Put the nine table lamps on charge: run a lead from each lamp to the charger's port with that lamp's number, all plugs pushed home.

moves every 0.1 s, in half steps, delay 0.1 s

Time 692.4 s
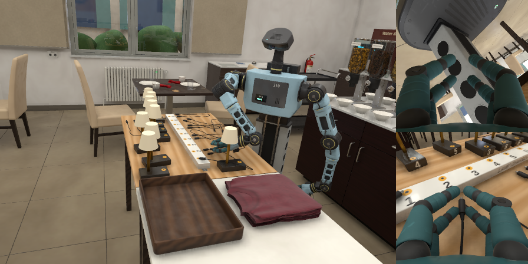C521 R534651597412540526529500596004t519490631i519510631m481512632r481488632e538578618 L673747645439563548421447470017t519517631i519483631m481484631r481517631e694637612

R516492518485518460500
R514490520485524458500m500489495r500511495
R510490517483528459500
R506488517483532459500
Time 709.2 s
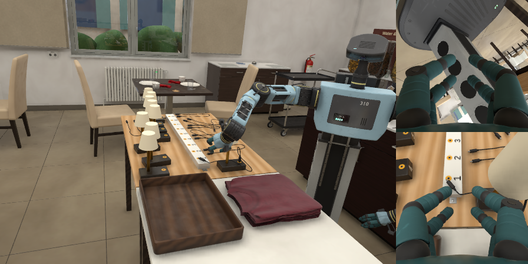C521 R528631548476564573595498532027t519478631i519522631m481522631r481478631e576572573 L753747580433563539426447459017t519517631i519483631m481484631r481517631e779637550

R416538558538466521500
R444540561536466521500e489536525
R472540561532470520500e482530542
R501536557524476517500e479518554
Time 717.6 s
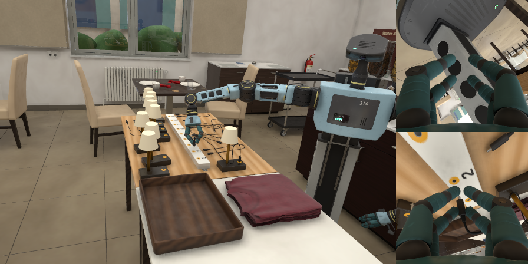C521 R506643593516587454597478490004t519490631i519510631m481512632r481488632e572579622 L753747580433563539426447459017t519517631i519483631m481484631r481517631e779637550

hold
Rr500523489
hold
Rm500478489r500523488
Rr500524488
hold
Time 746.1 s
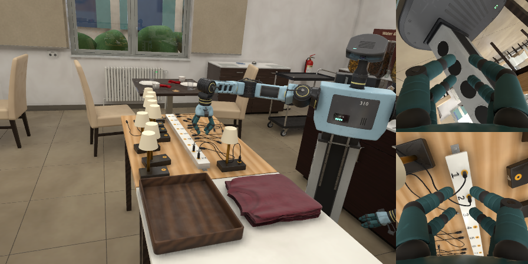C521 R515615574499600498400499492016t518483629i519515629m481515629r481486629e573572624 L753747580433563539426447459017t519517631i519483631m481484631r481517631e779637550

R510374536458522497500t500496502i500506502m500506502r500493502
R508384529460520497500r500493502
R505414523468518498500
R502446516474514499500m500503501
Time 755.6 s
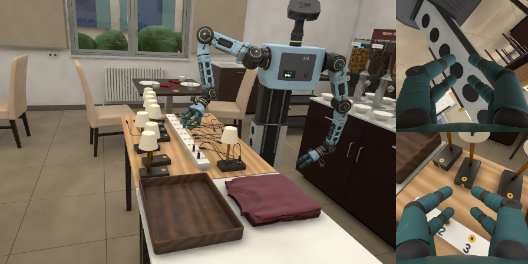C521 R495625599445562444429501570025t518479631i519521631m481521631r481479631e510520647 L686708675423563499457447427017t519517631i519483631m481484631r481517631e723598663

R514546546492550515500e476588408
R518544545492550515500e485594399
R523544541492552515500e494600404
R527542538494552517500
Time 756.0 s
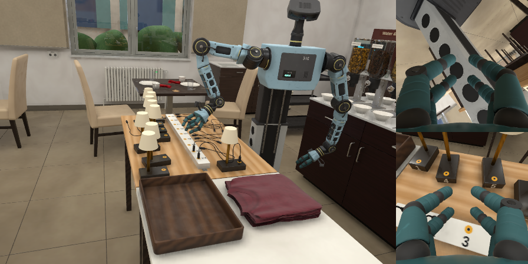C521 R496631606429555456448500585025t518479631i519521631m481521631r481479631e507530637 L686708675423563499457447427017t519517631i519483631m481484631r481517631e723598663

R530540532494552517500
R537538527495550520500
R544538522495550520500
R554540517497550520500
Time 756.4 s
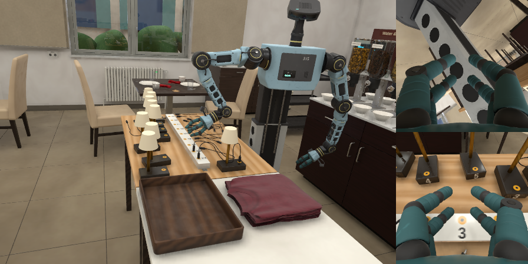C521 R501638613414546479476500597025t518479631i519521631m481521631r481479631e510550620 L686708675423563499457447427017t519517631i519483631m481484631r481517631e723598663

R567542515497550520500e554600422
R579544510500548518500
R586544507500544514500
R584540505501536510500
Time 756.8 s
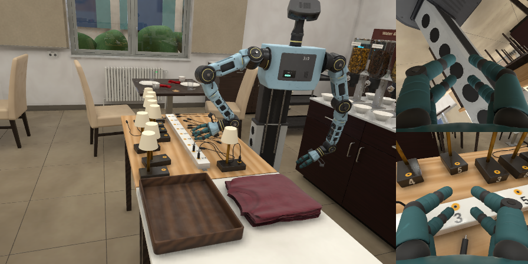C521 R510644616407536502501499600025t518479631i519521631m481521631r481479631e518565609 L686708675423563499457447427017t519517631i519483631m481484631r481517631e723598663

R574536504499528506500
R550524502500518502500
hold
hold
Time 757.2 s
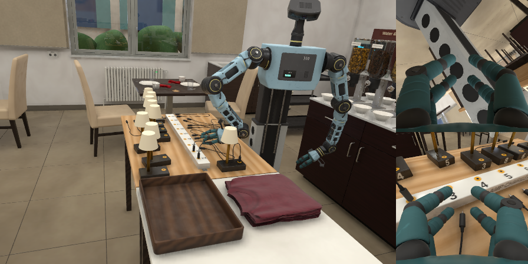C521 R520649617406532514515500599025t518479631i519521631m481521631r481479631e524572606 L686708675423563499457447427017t519517631i519483631m481484631r481517631e723598663

hold
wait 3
R500502500
R498502498
hold
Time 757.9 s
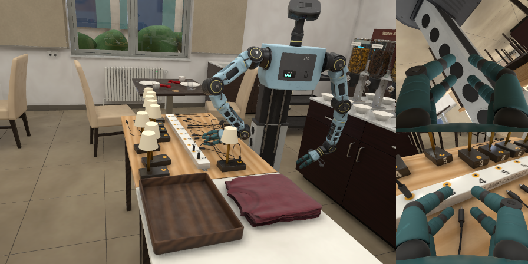C521 R522650617407533516517500599025t518479631i519521631m481521631r481479631e525573606 L686708675423563499457447427017t519517631i519483631m481484631r481517631e722598663

hold
hold
hold
R498518502
R498534502500498500500
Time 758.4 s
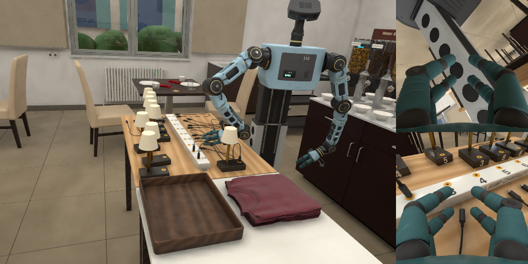C521 R521650617407533516517500599025t518479631i519521631m481521631r481479631e525573606 L686708675423563499457447427017t519517631i519483631m481484631r481517631e722598663

R498544502
R500542502
R500534502
R500526502
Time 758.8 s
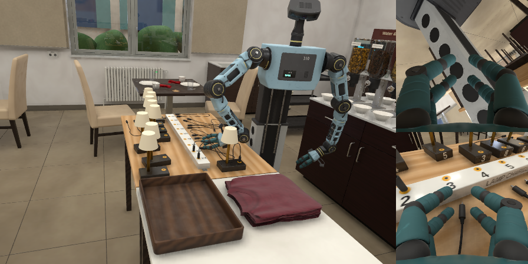C521 R521657617407532515516500599025t518479631i519521631m481521631r481479631e528577605 L686708675423563499457447427017t519517631i519483631m481484631r481517631e722598663

hold
R500508500
hold
Rt500505500i500496500m500496500r500504500
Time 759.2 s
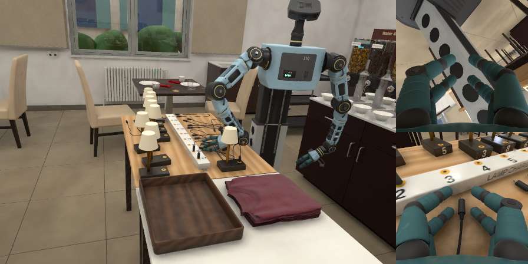C521 R521659617407533515516500599025t518479631i519521631m481521631r481479631e529578605 L686708675423563499457447427017t519517631i519483631m481484631r481517631e722598663

hold
Rt500505500i500496500m500496500r500504500
Rt500505500i500496500m500496500r500504500
Rt500505500i500496500m500496500r500504500
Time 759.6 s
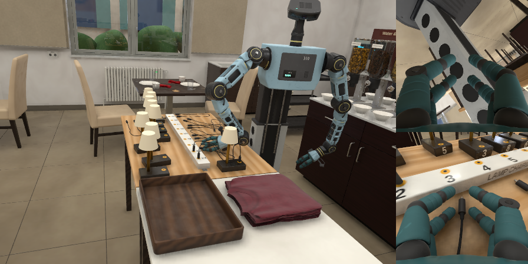C521 R521659617407533515516500599016t518484631i519517631m481517631r481482631e529578605 L686708675423563499457447427017t519517631i519483631m481484631r481517631e722598663

Rt500505500i500496500m500496500r500505500
Rt500505500i500496500m500496500r500505500
Rt500505500i500496500m500496500r500505500
Rt500505500i500496500m500496500r500505500
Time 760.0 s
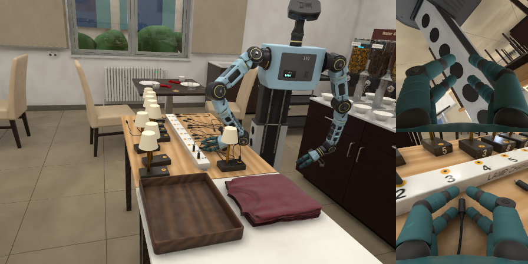C521 R521659617407533515516500599005t518491631i519512631m481513631r481486631e529578605 L686708675423563499457447427017t519517631i519483631m481484631r481517631e722598663

Rt500505500i500496500m500501500r500501500
R500500502t500497500i500499500m500497500r500504499
R500490502r500505499
R500476502i500501500m500495499
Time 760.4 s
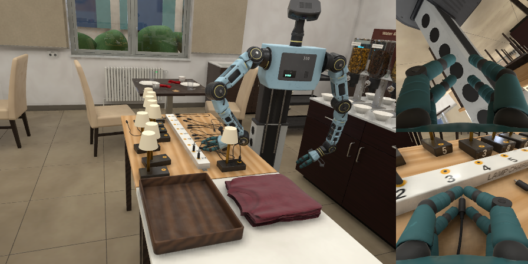C521 R521659617407533515516500599000t518494631i519509631m481513631r481486632e529578605 L686708675423563499457447427017t519517631i519483631m481484631r481517631e722598663

R500458500m500495499r500506498
R500446500r500506498
R500456500m500494498
R500472500500500502500r500507498
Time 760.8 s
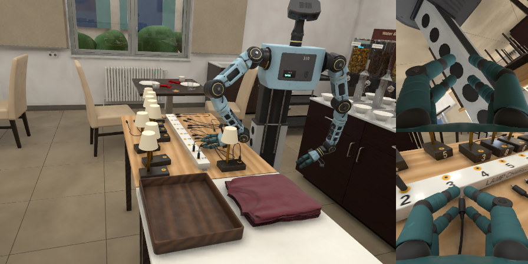C521 R521653617407533515516500599004t518490631i519510631m481513632r481487632e525574606 L686708675423563499457447427017t519517631i519483631m481484631r481517631e722598663

Rm500493498
Rm500493497r500507497
Rm500492497r500508497
R500500502
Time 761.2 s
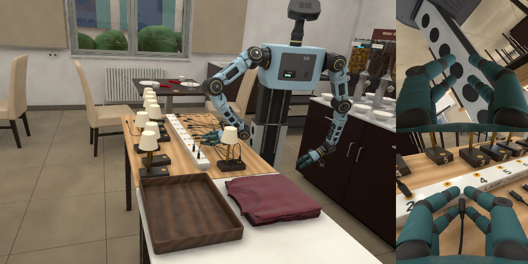C521 R521651617407533515516500599004t518490631i519510631m481512632r481488632e525573606 L686708675423563499457447427017t519517631i519483631m481484631r481517631e722598663

Rm500491497r500509497
hold
R500500502m500490496r500509496
Rr500510496
R500500502
Rm500489496
Rr500511495
Rm500489495
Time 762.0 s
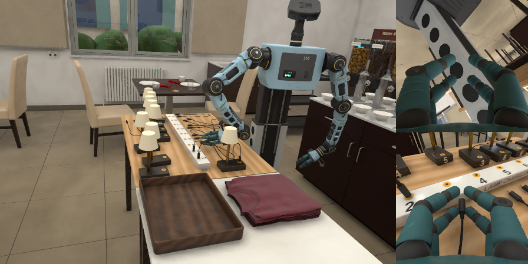C521 R521651617407533515516500599004t518490631i519510631m481512632r481488632e525573606 L686708675423563499457447427017t519517631i519483631m481484631r481517631e722598663

Rm500488495
Rr500512495
R494490499499504496500m500488495
R480472497497508490500
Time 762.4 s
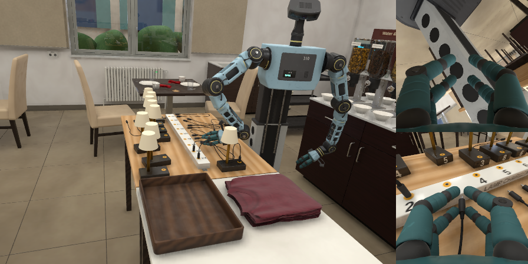C521 R521651617407533515516500599004t518490631i519510631m481512632r481488632e525573606 L686708675423563499457447427017t519517631i519483631m481484631r481517631e722598663

R466454496496516481500m500487494r500513494
R457442492493524473500
R453438488492530469500r500514494
R454440484490534466500m500486494
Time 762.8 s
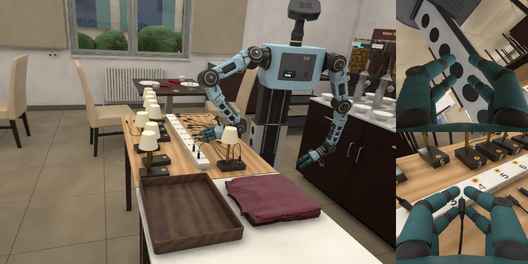C521 R515643617414545524527500596004t518490631i519510631m481512631r481488631e515559611 L686708675422563499458447427017t519517631i519483631m481484631r481517631e722598663

R456446478488536468500
R459452475486538468500r500515494
R463460471484538470500
R466466467484538472500m500485494
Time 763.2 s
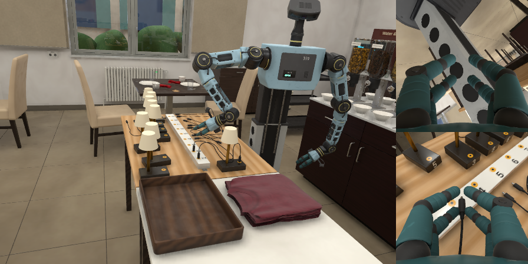C521 R509635613430561537546500589004t518490631i519510631m481512631r481488632e508543622 L686708675422563499458447427017t519517631i519483631m481484631r481517631e722598663

R468470464482540471500r500516493
R471474460481540473500m500485493
R473480456481542475500m500484493
R476484453479542477500r500517493
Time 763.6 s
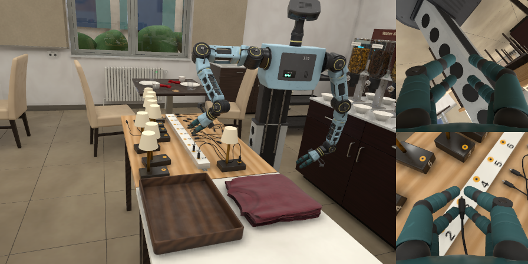C521 R504632607449574544564500576004t518490631i519510631m481512632r481488632e507535629 L686708675423563499457447427017t519517631i519483631m481484631r481517631e722598663

R476488449479542479500
R479490445478542481500m500483493
R479492443478544483500e499504504
R481494441476544485500m500483492r500518492e498512502
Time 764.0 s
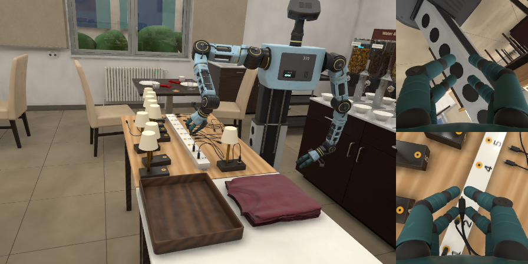C521 R501631600466583545579499562004t518490631i519510631m481512632r481488632e507534631 L686708675423563499457447427017t519517631i519483631m481484631r481517631e722598663

R482496437476544487500e501512496
R482498435476544487500m500482492
R482500435475544489500
R482502433475544491500m500482491r500519491
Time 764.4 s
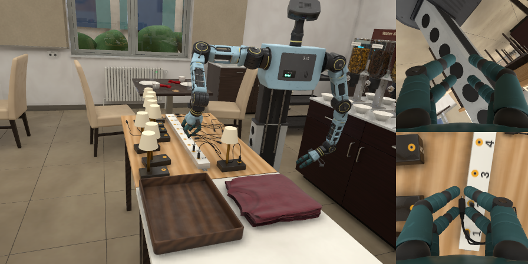C521 R498630589485591539593499538004t518490631i519510631m481512632r481488632e507536629 L686708675423563499457447427017t519517631i519483631m481484631r481517631e723598663

R481502431475544493500m500481491
R481502431474546495500
R481504429472546496500
R481504429472546496500r500520491
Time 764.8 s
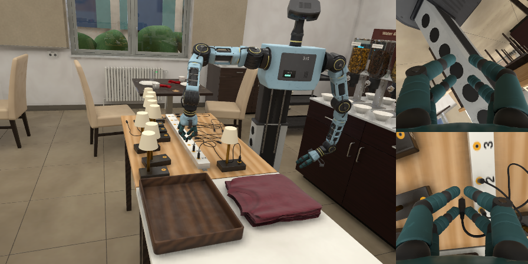C521 R495631579496595530599499517004t518490631i519510631m481512632r481488632e507537627 L686708675423563499457447427017t519517631i519483631m481484631r481517631e723598663

R479504429472544498500m500480491
R477504428472544500500m500480490r500520490
R475504430471544502500
R475504430473544505500r500521490
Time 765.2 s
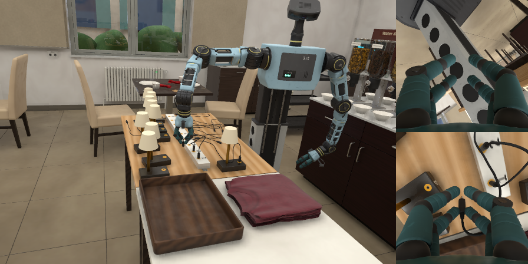C521 R492632567502599516600499492004t518490631i519510631m481512632r481489632e508539623 L686708675423563499457447427017t519517631i519483631m481484631r481517631e723598663

R475506432473544507500m500479490
R472506434473544507500
R470508438471544508500r500521489
R467508441470542510500m500479489
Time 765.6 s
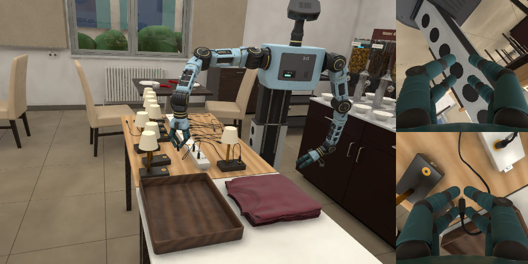C521 R487633555501600499594498466004t518490631i519510631m481512632r481489632e509541618 L686708675423563499457447427017t519517631i519483631m481484631r481517631e723598663

R467510445470542514500r500522489
R464514449470540516500m500478489
R464520453472538516500
R461526457472534516500
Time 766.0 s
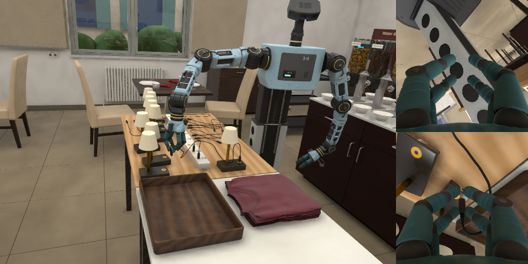C521 R481636546492598484584498446004t518490631i519510631m481511632r481489632e510543615 L686708675423563499457447427017t519517631i519483631m481484631r481517631e723598663

R464532465476528517500r500522488
R469538472478522515500m500477488
R476534481484516512500r500523488
R485522490489508509500
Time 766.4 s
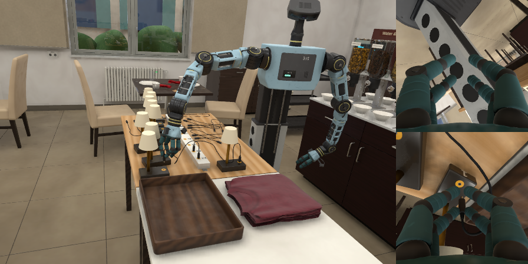C521 R475641540482595475576497435004t518490631i519510631m481511632r481489631e511546612 L686708675423563499457447427017t519517631i519483631m481484631r481517631e723598663

hold
Rm500476488
hold
Rm500476487r500524487
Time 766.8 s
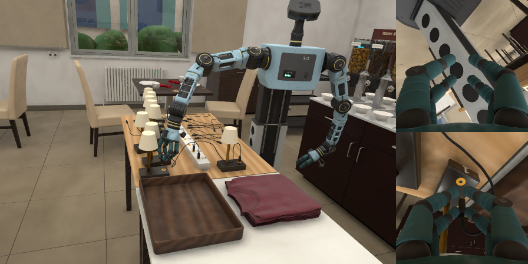C521 R474643539480594473575497434004t518490631i519510631m481511632r481489631e512547611 L686708675423563499457447427017t519517631i519483631m481484631r481517631e723598663

hold
Rm500475487
hold
R504496502
Rm500475486
Rr500525487
Rm500474486
